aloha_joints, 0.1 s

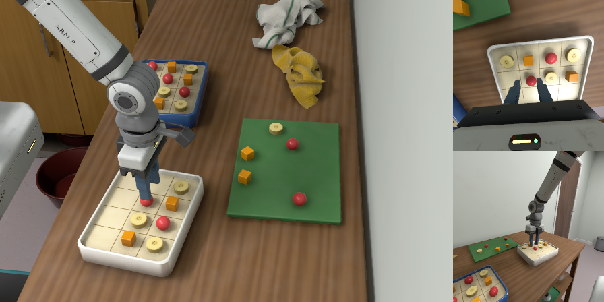R joints 6 21 121 0 38 2, 489 -49 79, -1 0 -100, -14 -99 0, 34. Torso joints 494. Base. Camera 756 -776 840, -12 74 -67, 99 13 -3
[0.112, 0.369, 2.120, -0.001, 0.661, 0.031, 0.31, 0.494, 0.000, 0.000, 0.000]

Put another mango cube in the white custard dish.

[0.057, 0.396, 1.989, 0.000, 0.765, 0.136, 0.31, 0.493, 0.000, 0.000, 0.000]
